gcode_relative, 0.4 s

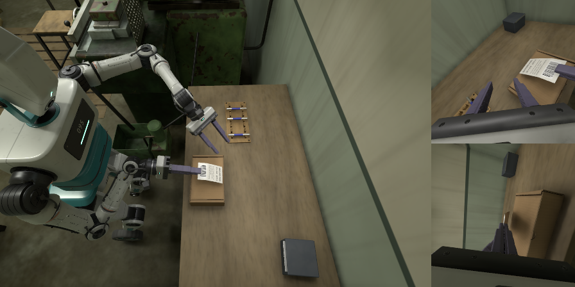R 534 -78 130, 97 -2 -24, -24 1 -97, 0. L 634 39 138, 56 -42 -71, -70 -70 -14, 60. Base. Camera 599 -436 965, 1 51 -86, 100 -2 0

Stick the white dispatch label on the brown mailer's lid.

T1 G91 G1 X-3.0 Y-0.5 Z-19.9 A0.0 B0.0 C0.0 S0.0
T2 G91 G1 X-1.2 Y-48.0 Z-9.9
